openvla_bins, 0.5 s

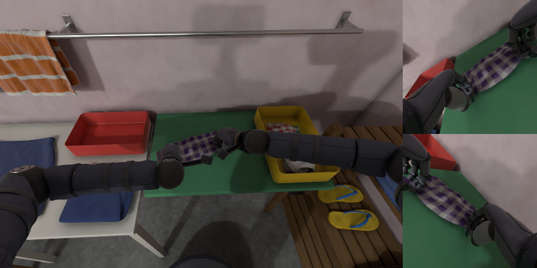R 72 57 714, -13 56 82, -46 -76 45, 1, tips 17 43 120, 21 58 123, 4 61 123, -12 60 122, -27 62 109. L -87 108 669, 3 51 86, 28 82 -50, 0, tips 17 -44 120, 21 -58 124, 4 -61 124, -13 -60 121, -28 -62 109. Base. Head 0 50. Camera 1417, 0 -64 -77

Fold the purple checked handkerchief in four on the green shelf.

127 127 129 140 123 132 1 128 130 128 128 126 128 128 125 128 128 126 128 128 125 128 128 128 131 142 125 131 0 128 125 127 128 131 127 128 131 128 128 130 128 128 131 128 128 128 128 128 128
